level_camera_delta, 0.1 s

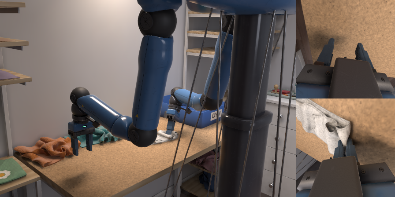R 120 594 1522, -21 87 -44, 37 49 79, 9. L -260 523 1144, 0 100 0, 71 0 70, 54. Base. Camera 615, 0 26 97, 100 -1 0

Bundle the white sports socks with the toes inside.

R499499500502501499495 L500500500 B500500500
